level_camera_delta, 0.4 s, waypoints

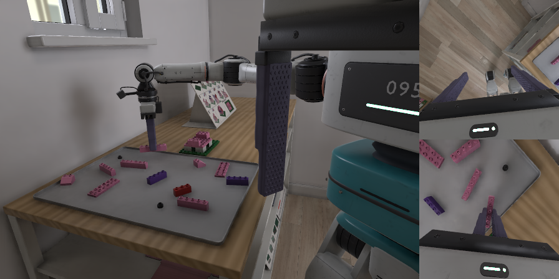R -216 334 878, 0 100 0, -16 0 99, 14. L 88 123 159, 0 100 0, -48 0 88, 128. Base. Camera 386, -1 34 94, 100 3 0

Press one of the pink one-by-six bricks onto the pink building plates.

R585462534500449499486 L500500500 B500500500
